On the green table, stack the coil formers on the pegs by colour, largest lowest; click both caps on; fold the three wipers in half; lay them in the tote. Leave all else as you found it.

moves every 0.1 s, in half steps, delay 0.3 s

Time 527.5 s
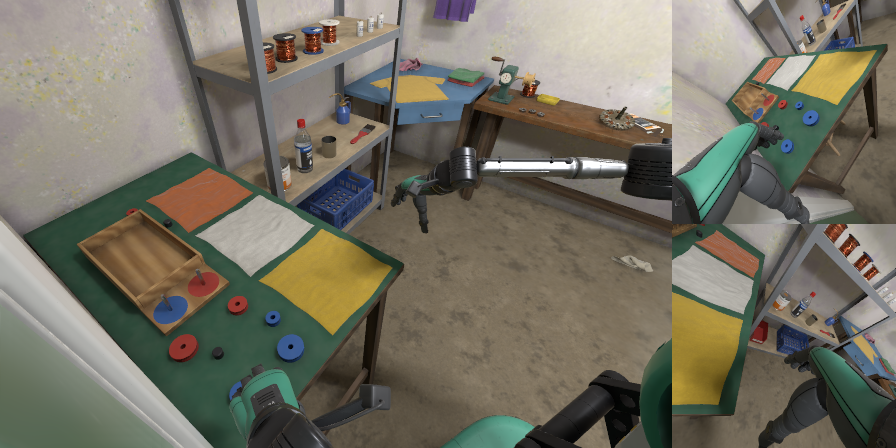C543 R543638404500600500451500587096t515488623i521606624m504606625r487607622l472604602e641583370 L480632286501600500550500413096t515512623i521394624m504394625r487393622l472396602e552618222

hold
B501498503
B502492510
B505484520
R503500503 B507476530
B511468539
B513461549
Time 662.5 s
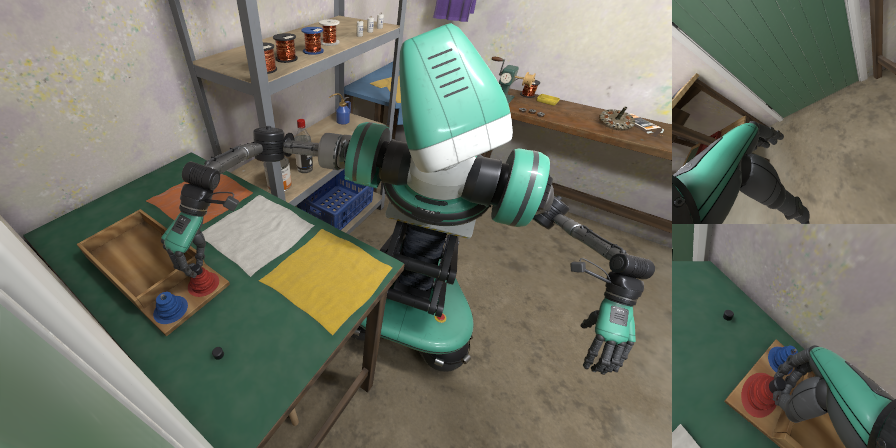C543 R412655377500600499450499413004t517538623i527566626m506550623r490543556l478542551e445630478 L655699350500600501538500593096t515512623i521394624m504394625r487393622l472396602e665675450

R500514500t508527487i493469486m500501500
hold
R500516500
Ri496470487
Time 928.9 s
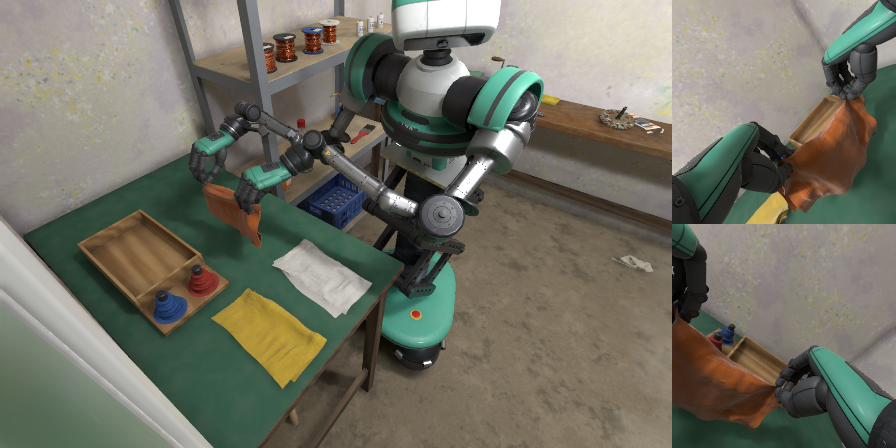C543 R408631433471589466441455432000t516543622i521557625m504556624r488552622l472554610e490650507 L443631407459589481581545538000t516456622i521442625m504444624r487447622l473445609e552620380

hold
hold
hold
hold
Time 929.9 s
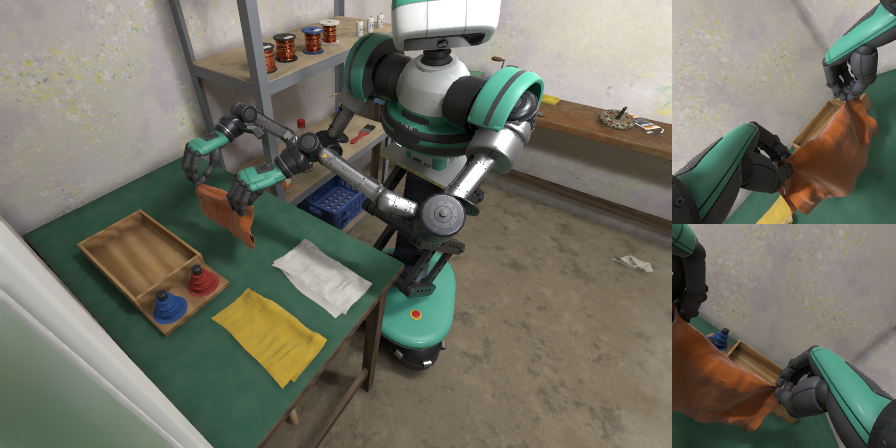C543 R406630430468588465442453434000t516543622i521557625m504556624r488552622l472554610e488649504 L440629404457588481580547537000t516456622i521442625m504444624r487447622l473445609e552619379

hold
R503500497 L504500498 B500500499
R507500488 L509500492500498500500 B501499496
R512498479501496498500 L518500484500496500500 B503498491
R519498471500494500500 L525500476500494500500 B504496487
R522500464500494500500 L530500470500494500500 B505495484
R529502456498492499500 L535500467500492500500 B506494481
R531498453498492499500 L539498465500490500500e532500474 B507494479
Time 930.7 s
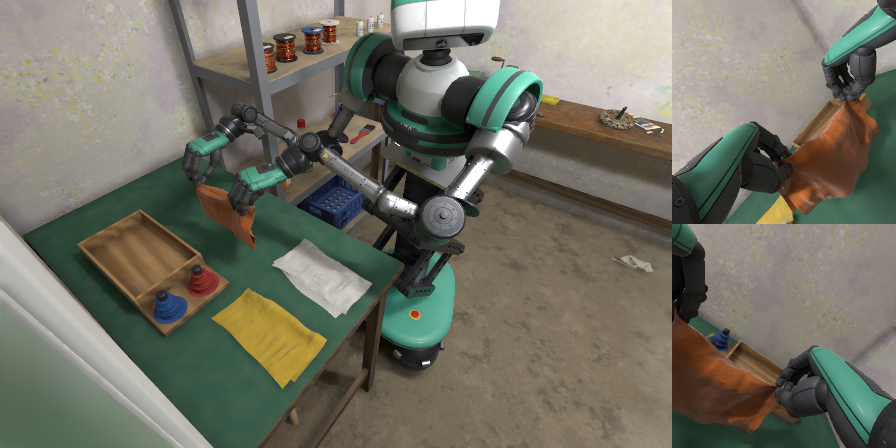C543 R406629430469588465442453434000t516543622i521557625m504556624r488552622l472554610e488649504 L441629404457588481580547537000t516456622i521442625m504444624r487447622l473445609e552620378

R534500450500490500500 L542500462500490500500 B507494478
R534500450500490500500 L540500461498492499500 B506494478
R533500454500492500500e509500476 L538500464498492499500 B506494478
R529498459500492500500e509500476 L535500470500492500500 B506495480
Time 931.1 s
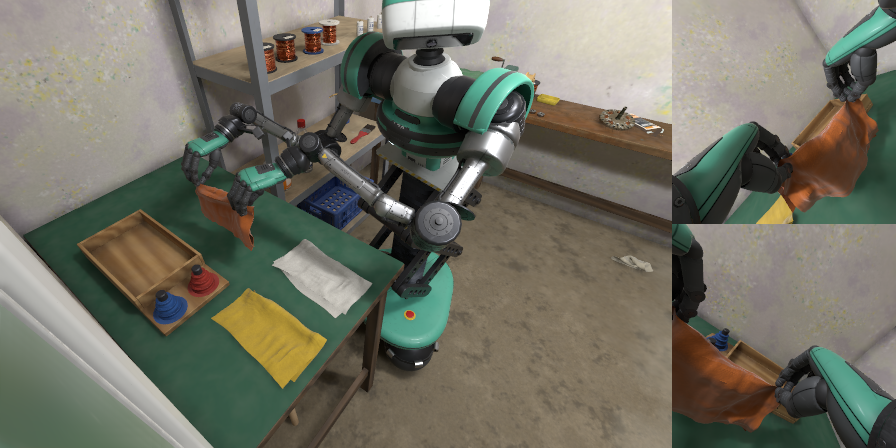C543 R406630430469588465441453434000t516543622i521557625m504556624r488552622l472554610e486649505 L440629404457588481580547537000t516456622i521442625m504444624r487447622l473445609e550621375

R524498465500494500500 L532498474500494500500 B505496483
R519500471500494500500 L525500476501494498500 B504496487
R515498479 L517500483 B503497491
R508498491 L508498494
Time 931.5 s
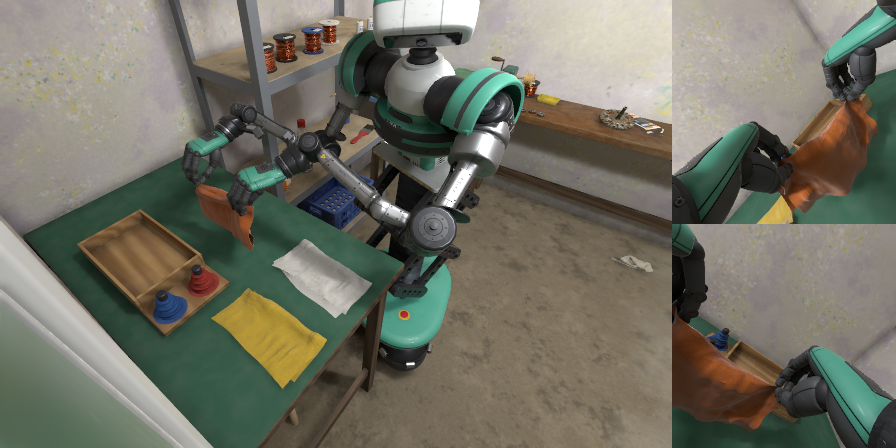C543 R406630430469588465442453434000t516543622i521557625m504556624r488552622l472554610e486649506 L440630404457588481580547537000t516456622i521442625m504444624r487447622l473445609e547622371

hold
L503498500
hold
hold
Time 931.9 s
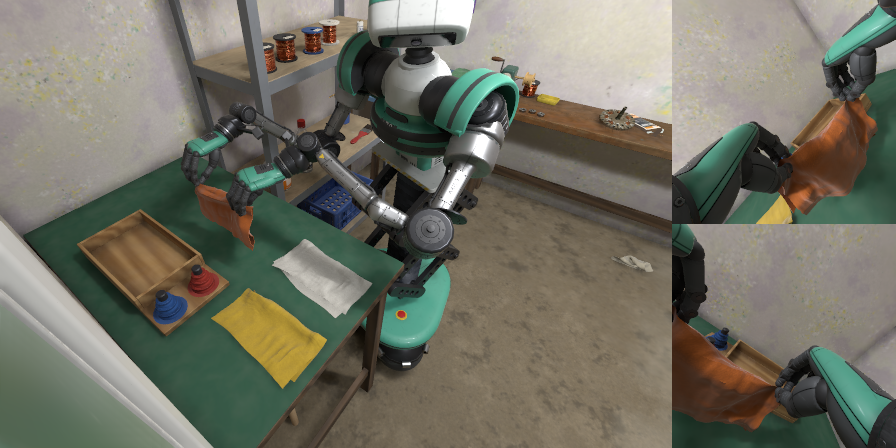C543 R405630430469588465441453434000t516543622i521557625m504556624r488552622l472554610e486649506 L440630404457588481581547537000t516456622i521442625m504444624r487447622l473445609e545622370

hold
hold
hold
hold
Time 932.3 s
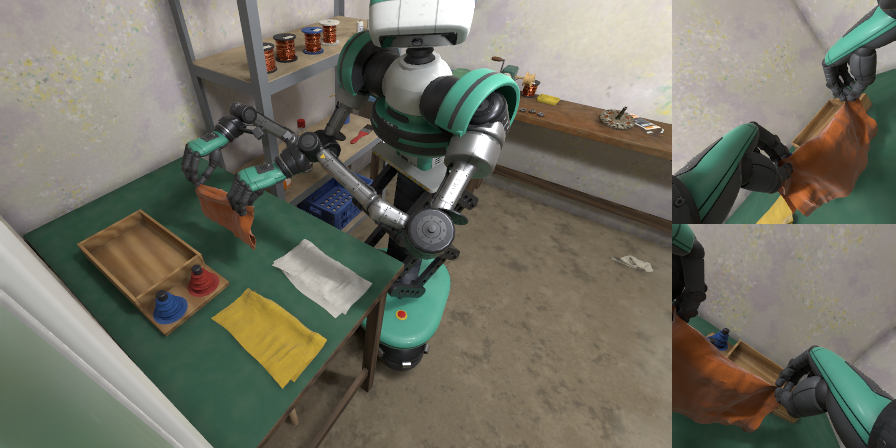C543 R406630430469588465441453434000t516543622i521557625m504556624r488552622l472554610e486649506 L440630404457588481580547537000t516456622i521442625m504444624r487447622l473445609e546622370

hold
hold
hold
R493496496499500502500e492496504 L493496496499500502500
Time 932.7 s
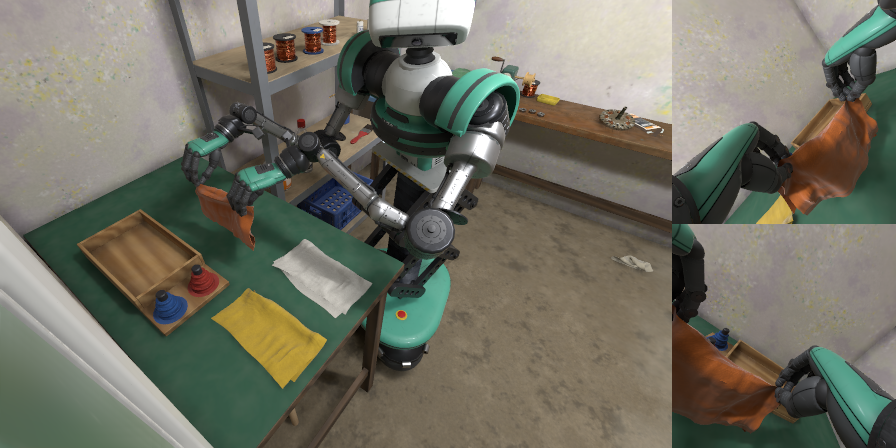C543 R406630430469588465441453434000t516543622i521557625m504556624r488552622l472554610e486649506 L440630404457588481580547537000t516456622i521442625m504444624r487447622l473445609e546622370

R482492493497502503500e482492509 L484492492497502503500
R471488489495502503500e471486510 L472488487498502506500
R462486487493502505500e472484503 L463486485498502506500
R457484486493502505500 L459484484496502507500
R459482484495502506500 L459482484496502507500
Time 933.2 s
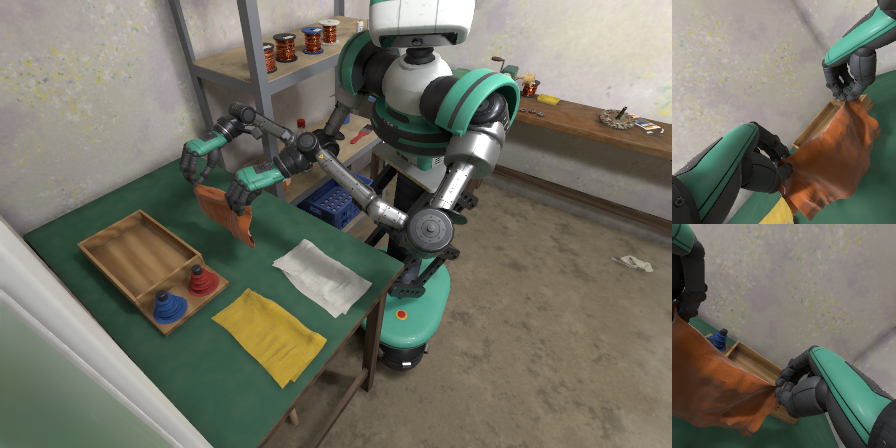C543 R404629429468588464442452435000t516543622i521557625m504556624r488552622l472554610e484648507 L439629403456588480580548536000t516456622i521442625m504444624r487447622l473445609e545621370

R460482485495504506500 L460482482496502507500
R460484482493504505500e475482495 L458482481495502509500
R457488483493502505500e469478506 L458486481497504510500
R457492483495502506500e472478503 L458494481498502509500
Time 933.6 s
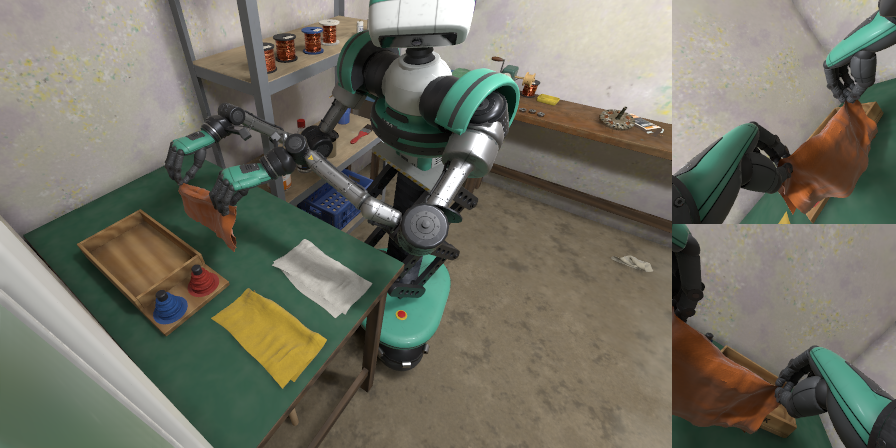C543 R396626426465585462442448437000t516543622i521557625m504556624r488552622l472554610e479645506 L430626400452585479578552534000t516456622i521442625m504444624r487447622l473445609e542620371

R457496483495502506500 L458498478496502507500
R458498481493500505500 L457498480496502507500
R457498480492500506500 L458496478496502507500
R457498480495502506500 L458496478498502509500
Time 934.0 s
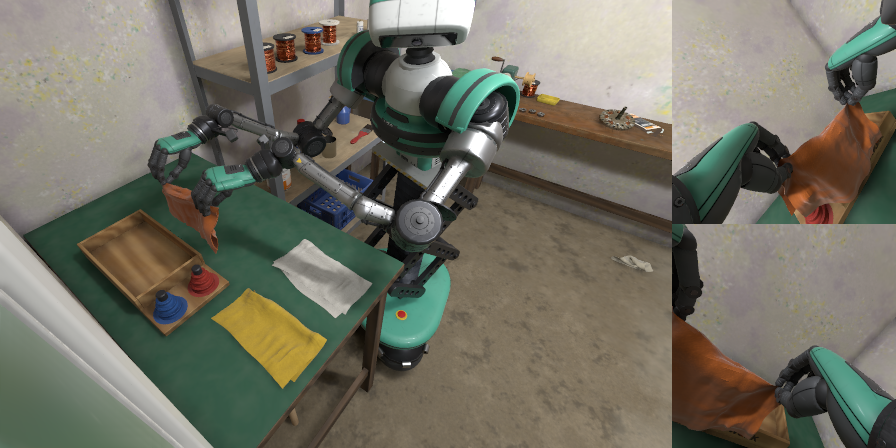C543 R387623423461582459443443440000t516543622i521558625m504556624r488552622l472554610e473641506 L421623396447582478576557531000t516456622i521442625m504444624r487447622l473445609e539618373

R458498481495502506500 L458496478498502509500
R458496481495502506500 L458498478498502506500e481486510
R458498481493502505500 L458498481498502506500e478484511
R458498481493502505500 L458496481496502507500
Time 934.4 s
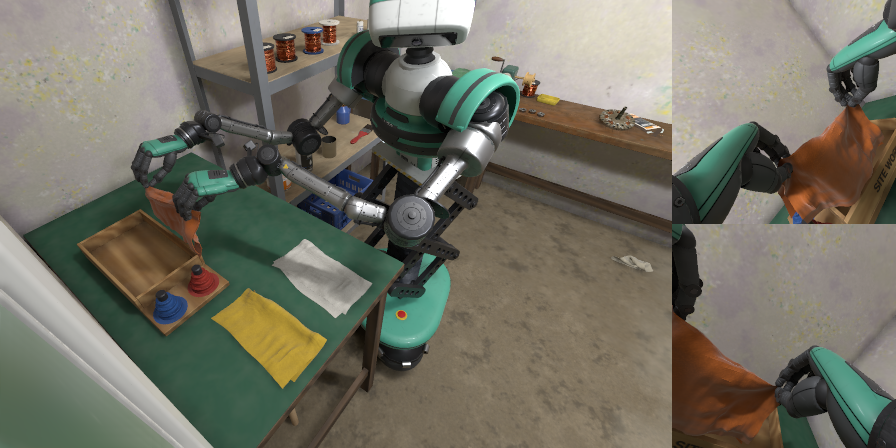C543 R378623418458579456445439443000t516543622i521558625m504556624r488552622l472554610e469637502 L412623392443579477573561529000t516455622i521442625m504444624r487447622l473445609e535617375

R466498485496500505500 L466498485
R475496490496500505500 L476496488498500506500
R488498495 L489498494
hold
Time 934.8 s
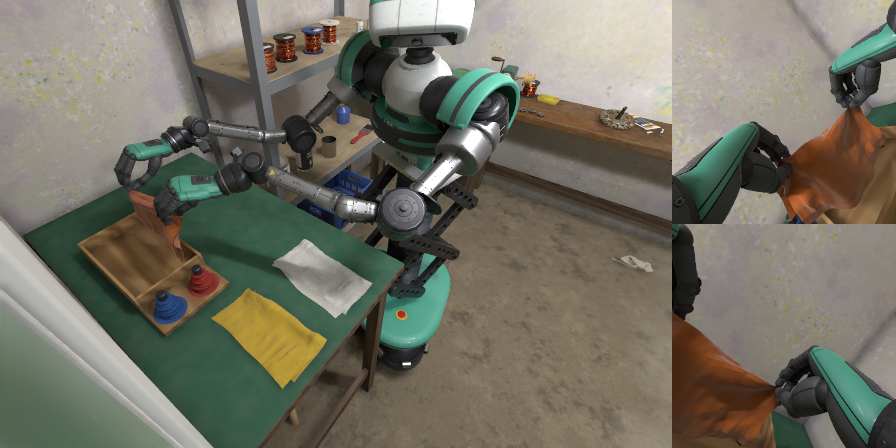C543 R369623414455576453446435446000t516543622i521558625m504556624r488552622l472554610e466632498 L403623388439576477571565527000t516455622i521442625m504444624r487447622l473445609e531614378

R500498500
hold
hold
hold
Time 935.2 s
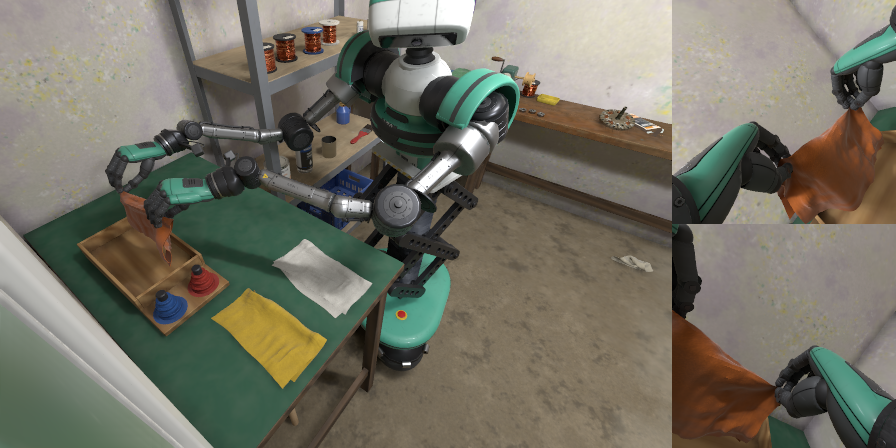C543 R366622413453574452448433447000t516543622i521558625m504556624r488552622l472554610e464630497 L400622386437574476570567526000t516455622i521442625m504444624r487447622l473445609e529614379

R502498501
hold
hold
hold
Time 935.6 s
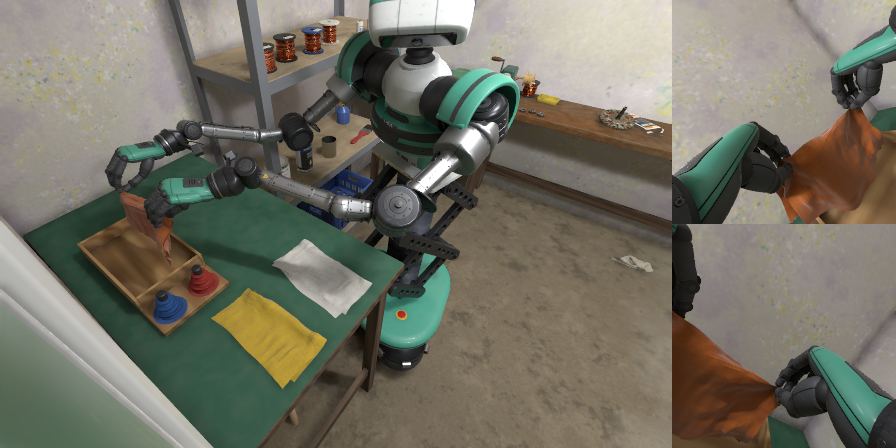C543 R365622413453574452448433447000t516543622i521558625m504556624r488552622l472554610e464629497 L400622386437574476569567526000t516455622i521442625m504444624r487447622l473445609e529614379

hold
hold
hold
hold
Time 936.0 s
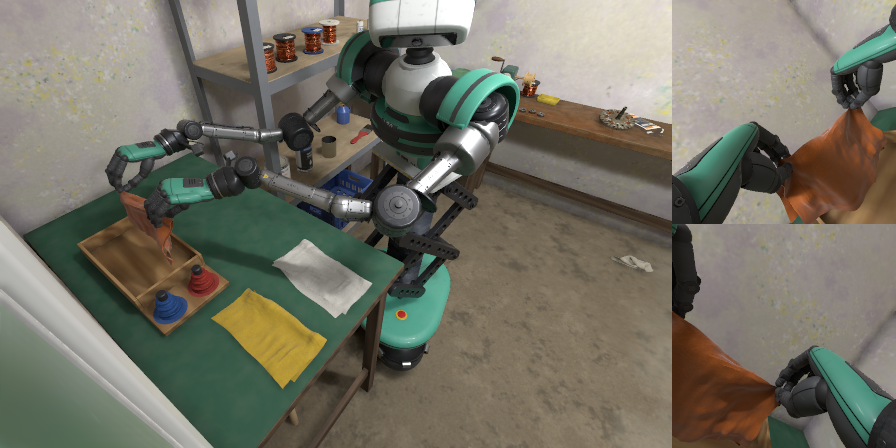C543 R366622413453574452448433447000t516543622i521558625m504556624r488552622l472554610e464630497 L400622386437574476569567526000t516455622i521442625m504444624r487447622l473445609e529614379

hold
hold
hold
hold
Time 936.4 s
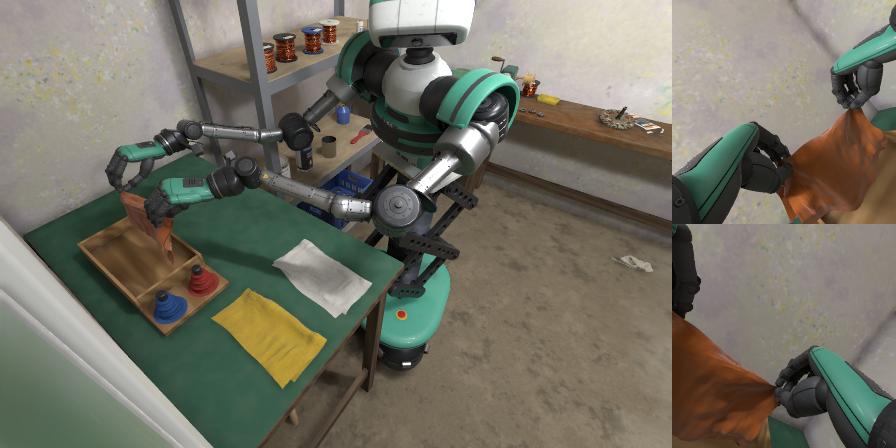C543 R366622413453574452448433447000t516543622i521558625m504556624r488552622l472554610e464630497 L400622386437574476569567526000t516455622i521442625m504444624r487447622l473445609e529614379

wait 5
R500498500 L500496500
R501496498e498506496 Le498502496
Re497514495 L500496500e496508492
R500498500e493524496 Le495518488
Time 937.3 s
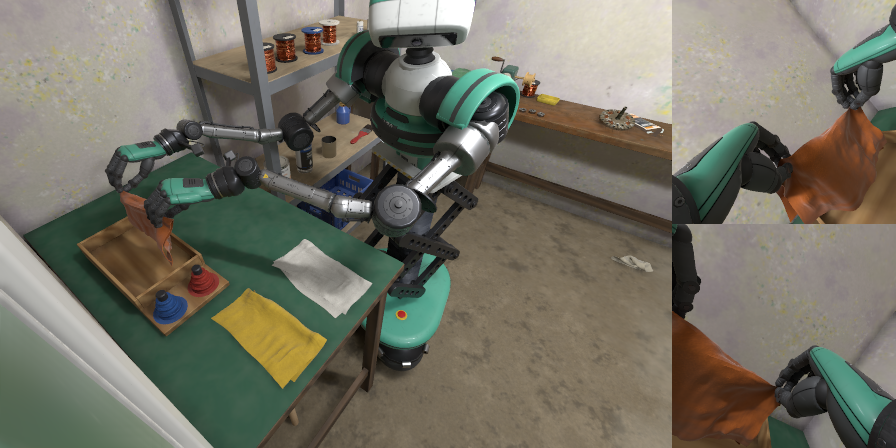C543 R366622413453574452448433447000t516543622i521558625m504556624r488552622l472554610e464630497 L400622386437574476569567526000t516455622i521442625m504444624r487447622l473445609e529614379

Re488530495 L500496500e493522486
R500496500e487536494 Le490528484
Re484540492 Le488530483
Re481540492 Le486534483
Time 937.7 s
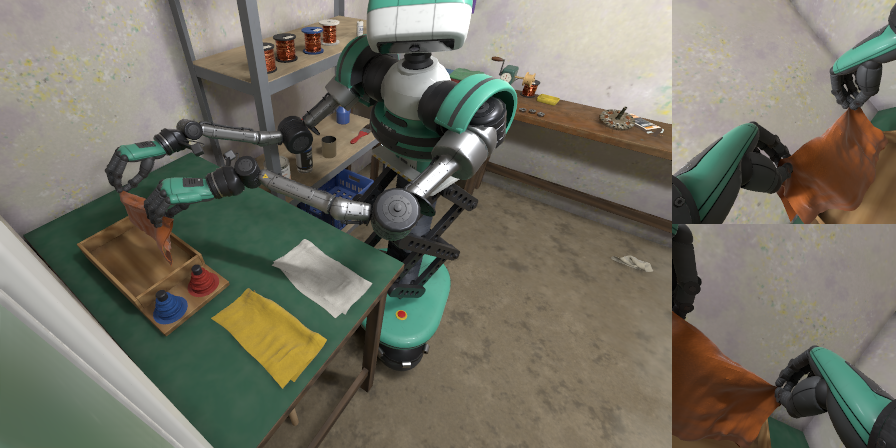C543 R366622413453574452448433447000t516543622i521558625m504556624r488552622l472554610e463632496 L400622386437574476570567526000t516455622i521442625m504444624r487447622l473445609e528615378

Re481542492 Le486534483
Re479540491 Le484534484
Re479538491 Le484532484
R500498500e479534491 L502498501e485530487
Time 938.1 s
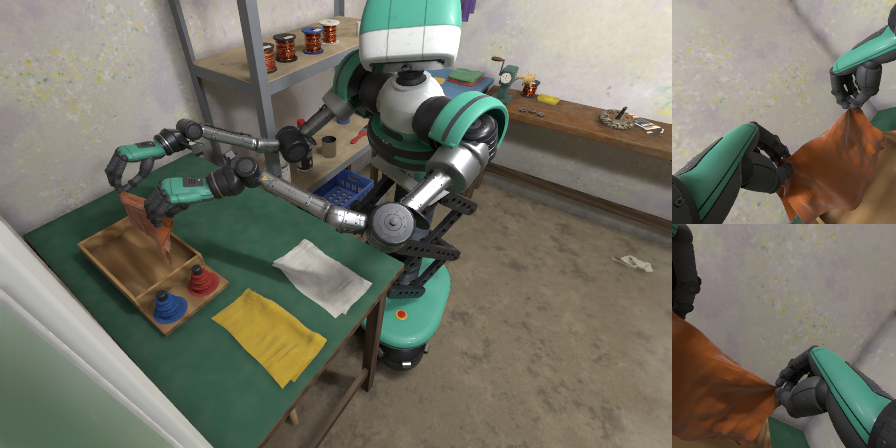C543 R366622413453574452448433447000t516543622i521558625m504556624r488552622l472554610e460640495 L400622386437574476570567526000t516455622i521442625m504444624r487447622l473445609e526622375

Re484530492 L500498500e486526489
R500500500e486524491 Le489520491
Re491516495 L500500500
R502500501 L502500501
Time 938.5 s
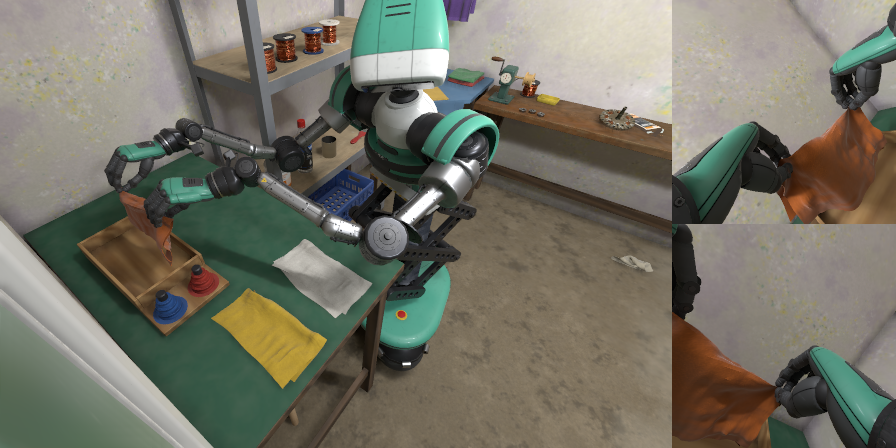C543 R366622413453574452448433447000t516543622i521558625m504556624r488552622l472554610e456648493 L400622386437574476570567526000t516455622i521442625m504444624r487447622l473445609e523629372

hold
hold
hold
hold
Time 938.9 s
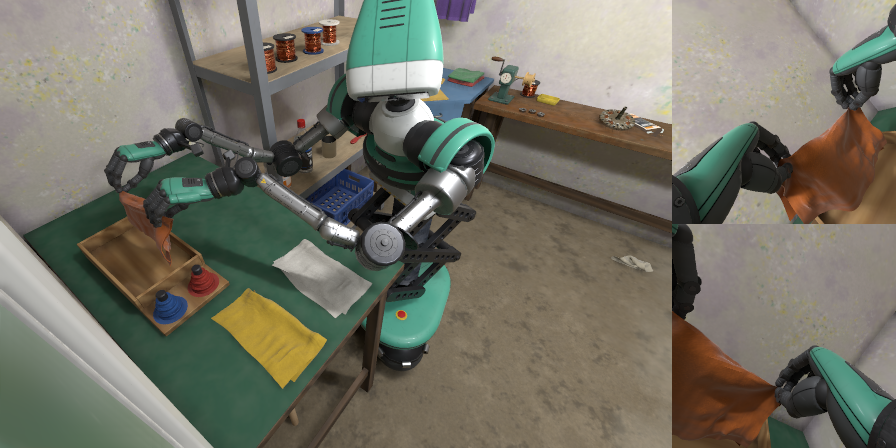C543 R365622413453574452448433447000t516543622i521558625m504556624r488552622l472554610e454652492 L400622386437574476569567526000t516455622i521442625m504444624r487447622l473445609e521632370

hold
hold
hold
hold
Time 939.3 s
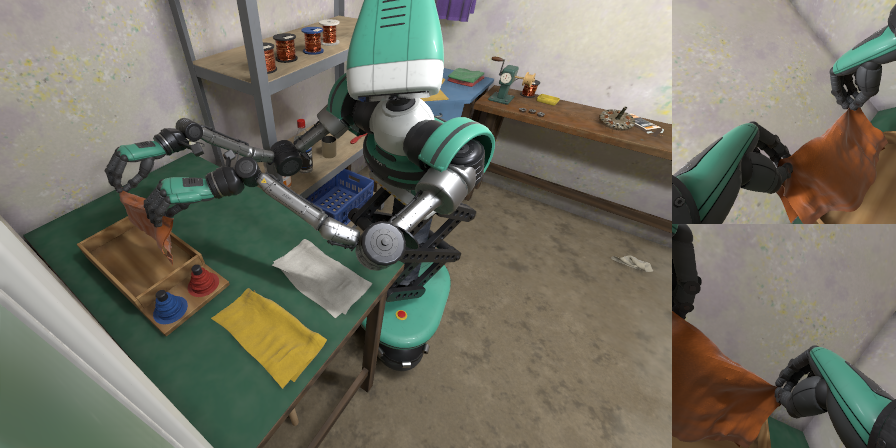C543 R366622413453574452448433447000t516543622i521558625m504556624r488552622l472554610e454651492 L400622386437574476569567526000t516455622i521442625m504444624r487447622l473445609e521632371

hold
hold
hold
hold
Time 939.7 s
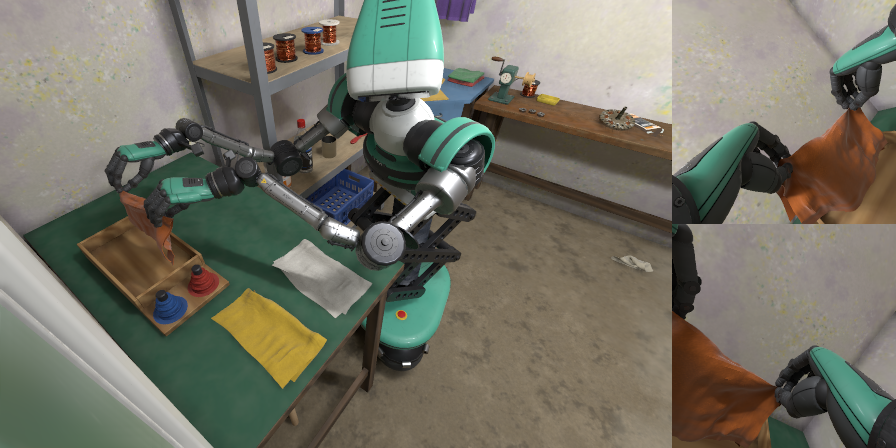C543 R366622413453574452448433447000t516543622i521558625m504556624r488552622l472554610e454651492 L400622386437574476569567526000t516455622i521442625m504444624r487447622l473445609e521632371

hold
hold
hold
R493502496 L493502496
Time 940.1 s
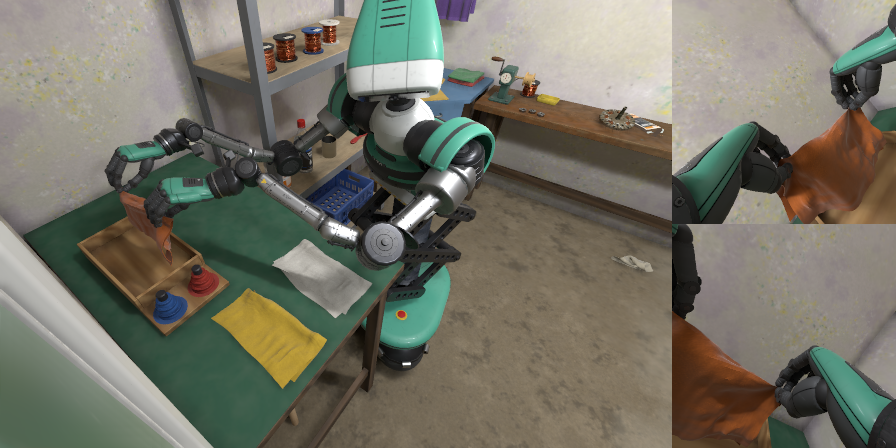C543 R366622413453574452448433447000t516543622i521558625m504556624r488552622l472554610e454651492 L400622386437574476570567526000t516455622i521442625m504444624r487447622l473445609e521632371

R482504493 L482504493
R469506487 L471506489
R462508484 L463508488
R457510483499500502500 L459508484
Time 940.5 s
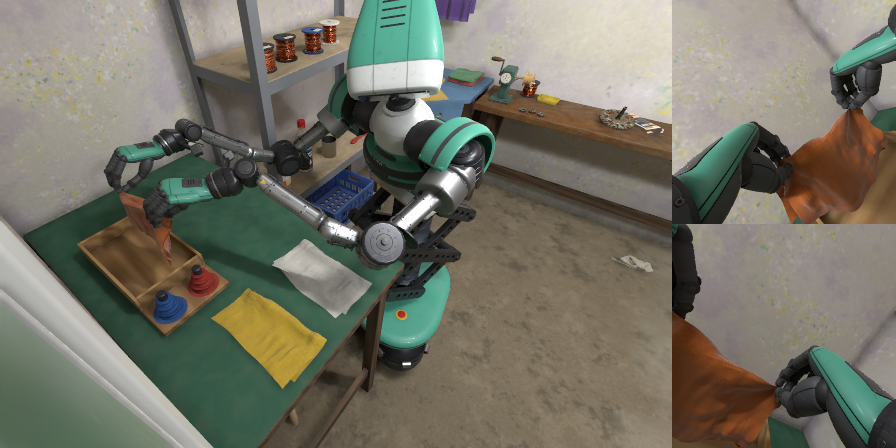C543 R365623412453574452448433447000t516543622i521558625m504556624r488552622l472554610e454651492 L399623386437574476570567526000t516455622i521442625m504444624r487447622l473445609e521632371

R457510483 L459508484500502503500
R457510483 L459510484
R460508482 L460510485
R459510484 L460508485
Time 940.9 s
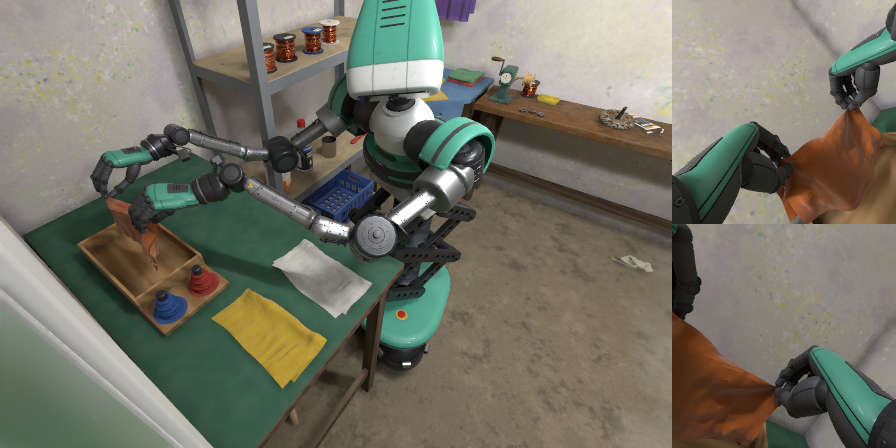C543 R357624409453574452448433447000t516543622i521558625m504556624r488552622l472554610e451646489 L391624383438574476570567526000t516455622i521442625m504444624r487447622l473445609e517630374

R459510484499500502500 L462508484
R463516485 L466516485499500502500
R470522486 L475524487
R479532488499502502500 L483534489
